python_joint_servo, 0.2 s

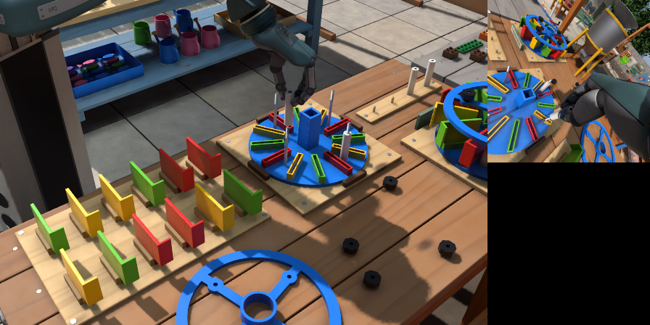R joints -6 37 112 -6 -1, 618 75 176, 0 -1 -100, 99 12 0, 5, tips 16 35 124, 21 52 125, 4 57 125. Torso joints 724. Base. Camera 952 -660 680, -39 66 -64, 86 51 0
arm.servo_j([-0.107, 0.645, 1.955, -0.107, -0.012])
arm.gripper.move(0.005)
arm.move_thumb(0.016, 0.035, 0.124)
arm.move_index(0.021, 0.052, 0.125)
arm.move_middle(0.004, 0.057, 0.125)
torso.move(0.724)
base.move(0.000, 0.000, 0.000)

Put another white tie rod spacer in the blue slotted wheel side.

arm.servo_j([-0.110, 0.658, 1.953, -0.118, -0.042])
arm.gripper.move(0.000)
arm.move_thumb(0.016, 0.046, 0.121)
arm.move_index(0.021, 0.047, 0.122)
arm.move_middle(0.005, 0.050, 0.121)
